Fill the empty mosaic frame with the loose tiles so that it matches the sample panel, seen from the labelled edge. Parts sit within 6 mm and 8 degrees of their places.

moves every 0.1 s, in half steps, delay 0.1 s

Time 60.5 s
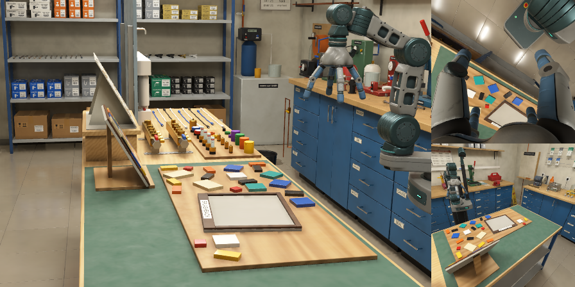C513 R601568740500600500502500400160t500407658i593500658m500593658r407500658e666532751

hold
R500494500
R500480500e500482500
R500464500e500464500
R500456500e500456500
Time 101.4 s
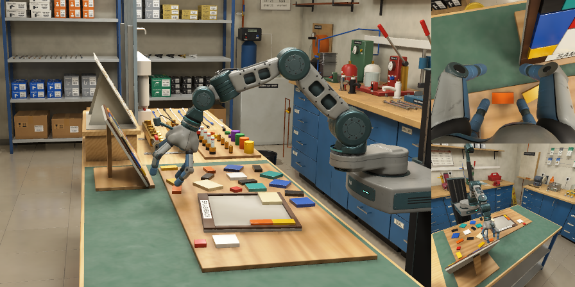C513 R465625695457590498561530573094t500443658i557500658m500557657r444500657e560539699

hold
R501516498
R501530496499500502500
R501532498
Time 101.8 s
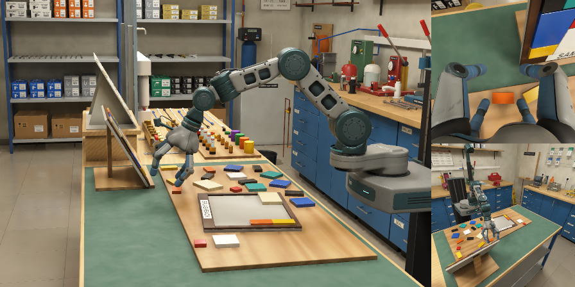C513 R466627695457590498560530574094t500443658i557500658m500557657r444500657e560540699

R502522501
R502516501
R500512500t500505500i495500500m500495500r505500500
R500510500
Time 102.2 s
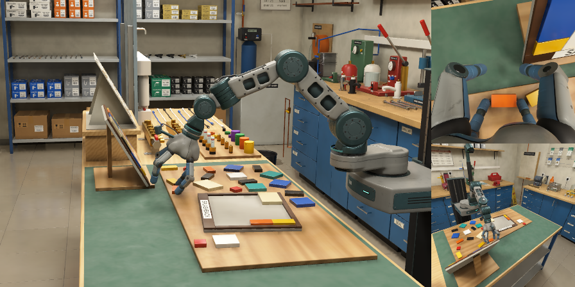C513 R466632695456590498560531574094t500443658i557500658m500557657r444500657e559541698

R500512500t500505500i495500500m500495501
R499510498t500505500i495500500m500495501r505500501
Rt500501500i499500500m500499501r501500501
Rt500505499i491500499m500491499r509500499
Rt500511497i482500496m500480496r519500496
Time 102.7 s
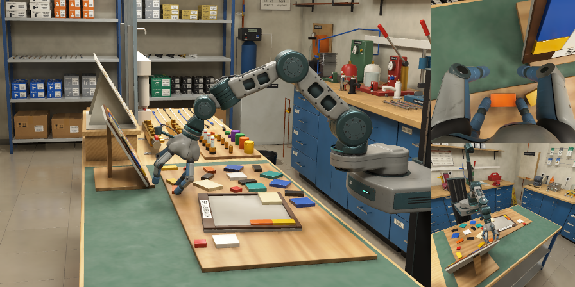C513 R466632695457590499561530574084t500450658i551500658m500554657r448500657e559541698

Rt500517496i474500493m500472494r528500493
R498504499t500511497i482500495m500476495r523500495
R498498499t500492502i512500503m500496501r502500501
R498486499m500495501r502500501
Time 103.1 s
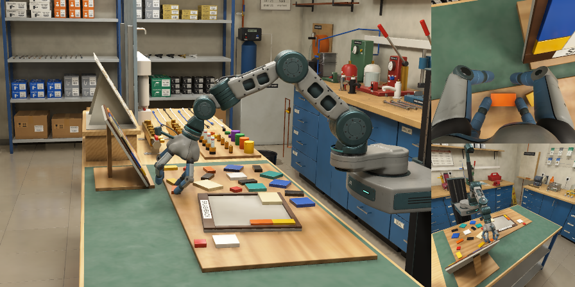C513 R466632695457590498560530574067t500465654i529500653m500551657r451500657e559541698

R501472498
R513464489m500493500r505500500
R531462477m500493500r507500499
R549468463i501500500m500492499r508500499
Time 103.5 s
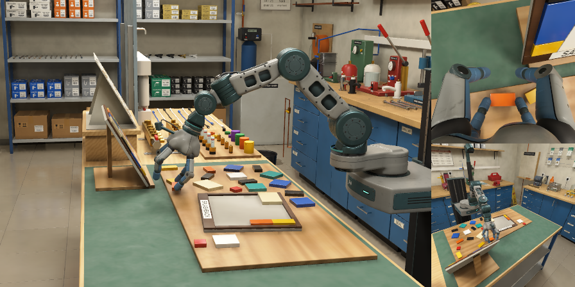C513 R467628694456590498560531574080t500452657i547500658m500551658r448500658e561539698

R562476452t500498500i502500500m500494499r507500499e557470463
R575486443501498498500m500493499
R583492437r508500499
R583496437
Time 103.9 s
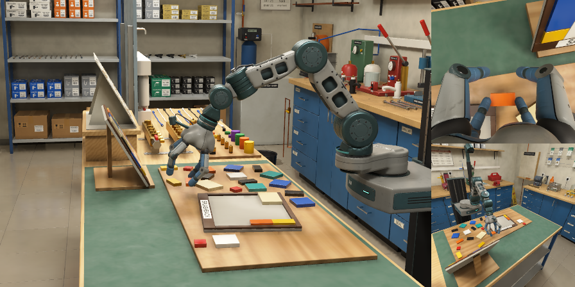C513 R480622684456590497560531574081t500451657i549500658m500551658r448500658e573532691

R583498437m500493498r509500498
R585500435501498498500m500492498
R585500435r509500498
R584500437r509500498
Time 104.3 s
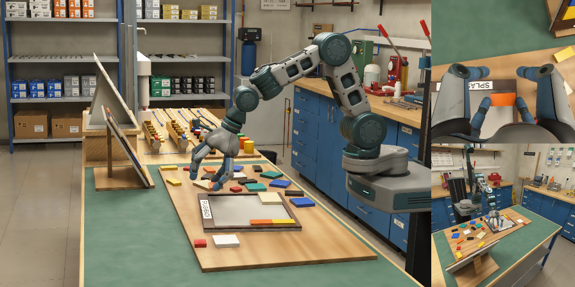C513 R498622670456590497559531574082t500450657i549500658m500551658r449500658e588527684

R583500435t500498501i502500500m500493499r508500499
R585500435500498500500
R585500435t500499500r507500498
R585502435501498498500
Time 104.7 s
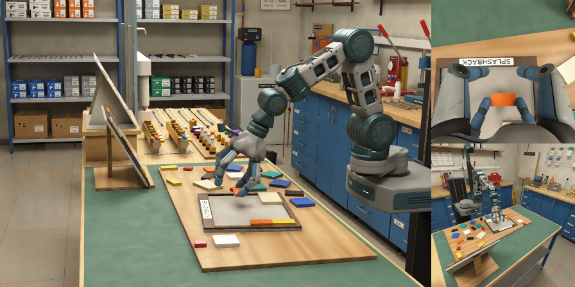C513 R516622656456590496558532575084t500449658i550500658m500552658r449500658e602523678

R583504437
R573506442m500492498
R562508452r508500499
R549510463
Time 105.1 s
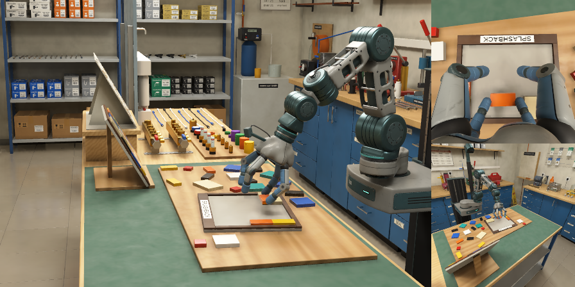C513 R534622642456590496558531575083t500449657i551500658m500552658r449500657e613522674

R534508474500498500500
R521508485r508500500
R513510491
R505508495
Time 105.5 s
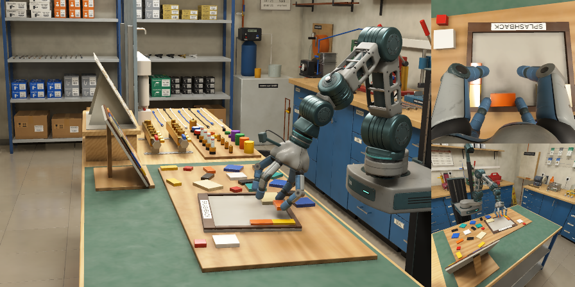C513 R542624636456590496557531576083t500449657i551500658m500551657r448500657e617522671

R501504498
hold
Rm500493499
R500500500
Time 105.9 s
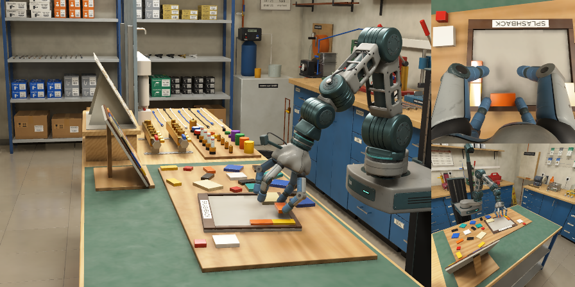C513 R542626636456590496557531576083t500449657i551500658m500551657r448500658e617523670

hold
Rm500493500
R504504499500504500500
R509508496500506500500
R507514498m500492499r509500498
R504518501
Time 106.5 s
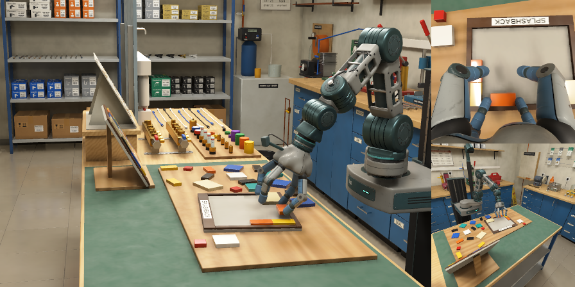C513 R543627635456590497559531574084t500449657i551500658m500552658r449500658e617523669

R500516500
R501510498t500494500i506500500m500497499r502500499
Rt500491500i509500500m500502500r497500500
R499498502498500499500m500504500r495500500
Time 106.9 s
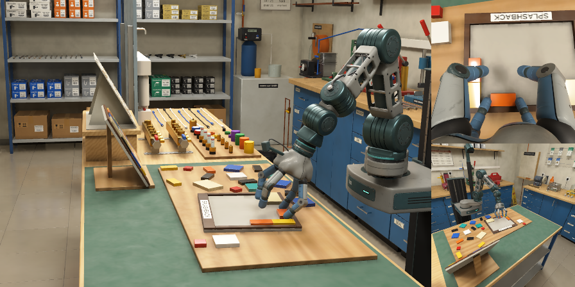C513 R544630635456590497559531574087t500446657i553500658m500552658r448500657e616523668

R495492505484500498500t500495500m500505500r495500500
R489490501472500497500t500500501i501500500
R493492478478500498500t500501500m500503500r497500500
R502496453
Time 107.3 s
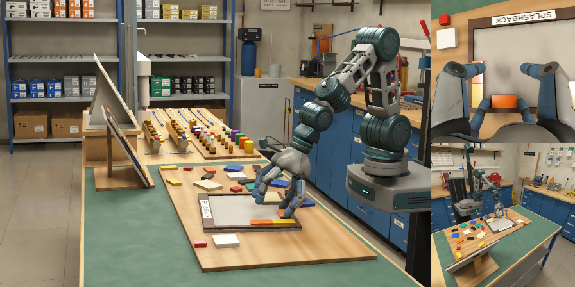C513 R542628635457589486560540570097t500440658i559500658m500557658r444500657e616522672

R505500456m500501500
R501500480r499500500
hold
hold
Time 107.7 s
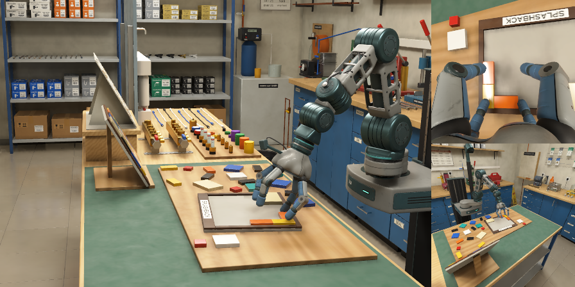C513 R542628628457589485560540570100t500442657i559500658m500560657r442500657e615523670

hold
Rm500497500
Rm500496500
hold
Rm500495500
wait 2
R505500497498498499500m500494500
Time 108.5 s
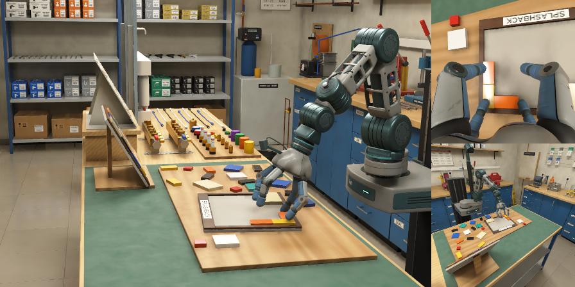C513 R543628628457589485559540570100t500442657i559500658m500561657r442500657e615523670

R506500500498496499500
R504500493m500494500
R504500485m500494500
R504500485
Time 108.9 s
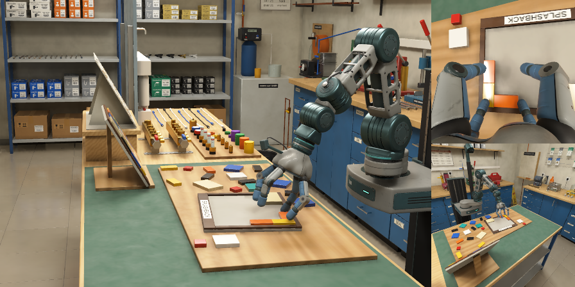C513 R543628628458589484558540571099t500442657i559500658m500560658r442500657e615523670

R503500488m500493500
hold
hold
Rm500492500
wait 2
R502484501m500492500
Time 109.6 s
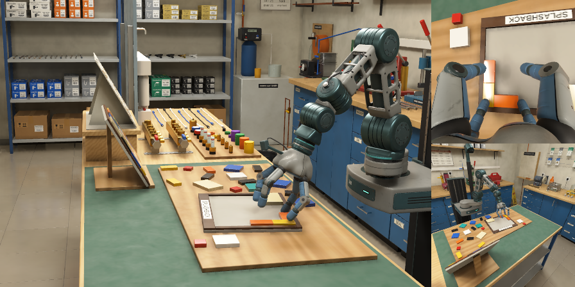C513 R543628627458589484558540571099t500442657i559500658m500560658r442500657e615523669

R501470511m500491499
R499470527499502504500
R493478542500502506500t500501500i499500500m500496499r501500500
R489486559502502509500i498500500m500503500
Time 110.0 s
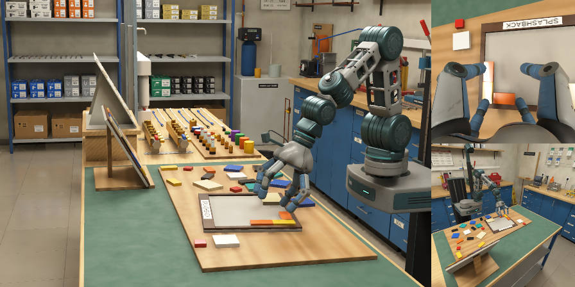C513 R543623631456588484557541571091t500442657i559500658m500552657r442500657e619522673

R487490575503502511500m500505501e530494528
R485492589503500513500t500501500e536496522
R486492595505500514500e535496515
R484494601505500514500e529498509
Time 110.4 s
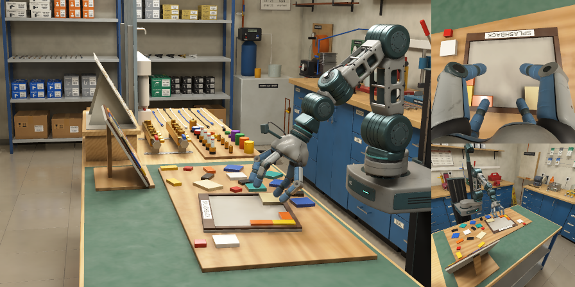C513 R540621648449584485553545572094t500443657i558500658m500556658r443500657e625521679

R482498601505498512500e519500507
R483500599505498512500e507500504
R481498598506498510500e497500503
R480500600504498507500e486502507
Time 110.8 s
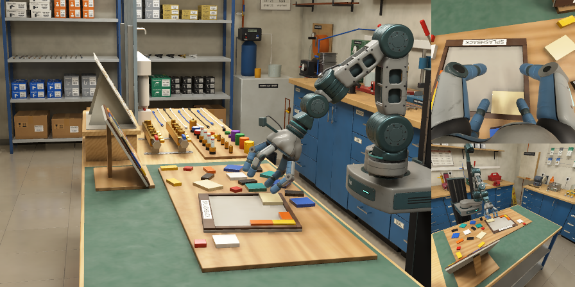C513 R536620669441580488548547574094t500443657i557500658m500556658r443500657e629520680

R480504600504496507500
R482506601504496507500
R481508598505496505500e465510532
R482510584505496503500e470514536
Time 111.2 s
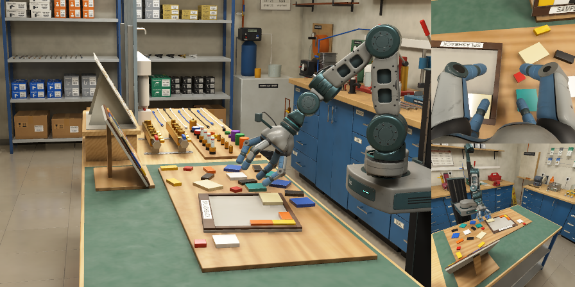C513 R532621691438577488543547577094t500443657i557500658m500556658r443500657e624521684

R489510565503496503500
R490510545
R492512529502500501500
R499508512
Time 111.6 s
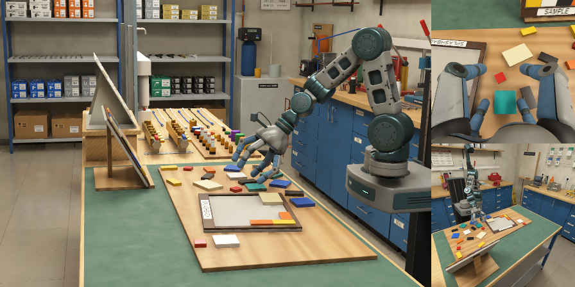C513 R529623703437576488541546579094t500443657i557500658m500556658r443500657e617523690

hold
R500504500
hold
hold
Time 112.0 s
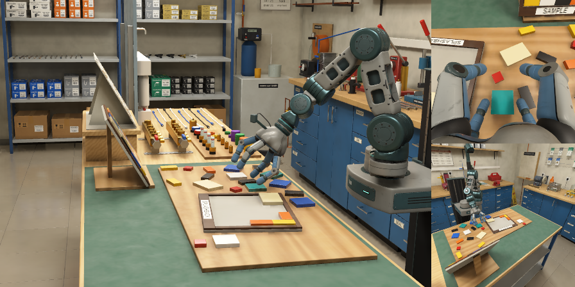C513 R529624704437576488540546579094t500443657i557500658m500556658r443500657e616524692

hold
R504514499
R507528498500502500500
R502528499
R501522498
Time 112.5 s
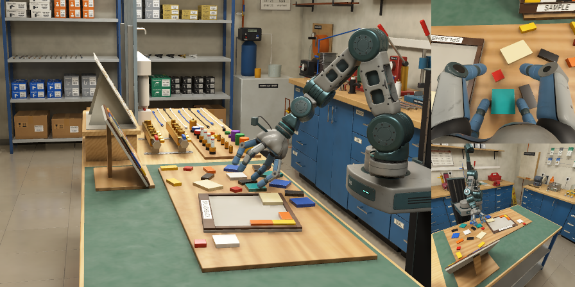C513 R530627704437576489541546579094t500443657i557500658m500556658r443500657e614524693

R500516500
R500512500t500505500i495500500m500495500r505500500
R500510500m500495500r505500500
R500512500t500505500i495500500m500495500r505500501
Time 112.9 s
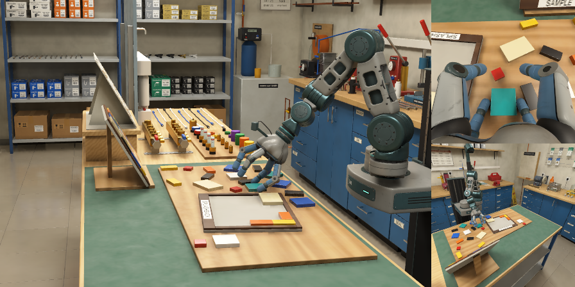C513 R530630704436576489541545579092t500444657i557500658m500555658r444500657e612525694

Rt500505500i495500500m500501500r500500501
Rt500505500i495500500
Rt500504499i493500499m500492499r507500499
Rt500510498i483500496m500481497r518500497
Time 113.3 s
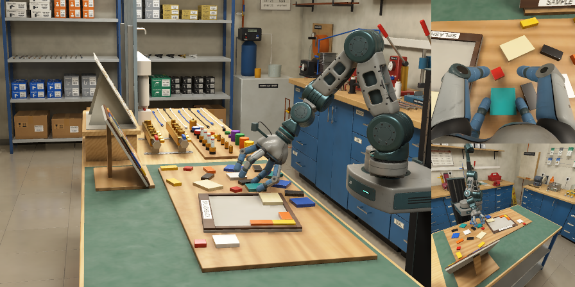C513 R530630704437577489541545579082t500451657i550500658m500553657r448500657e612525694

Rt500514496i477500493m500473494r526500494
R499504498t500510498i484500496m500477496r522500496
R499498498t500493502i511500503m500497501r503500501
R499486498r504500501
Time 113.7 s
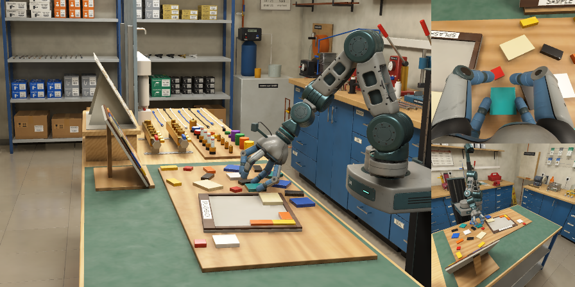C513 R530631704437577489542545579068t500463654i530500653m500550657r449500657e612525694

R499472496i516500504m500496500
R500464484m500494499r507500500
R503462466500502500500m500493499
R504468443m500492499r508500499
